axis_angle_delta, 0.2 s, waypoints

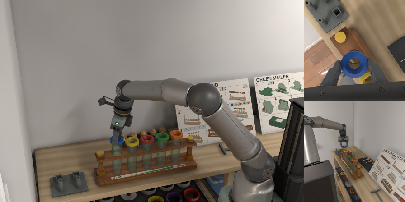R 474 -336 192, 15 -9 -99, -50 -87 0, 55. Base. Camera 765 865 985, -30 -84 -45, -95 33 3

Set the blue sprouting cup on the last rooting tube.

position: 0.1 -0.1 -0.5; rotation: 0.12 -0.99 0.02 0.3; gripper: 4.7
base: 0.0 0.0 0.0
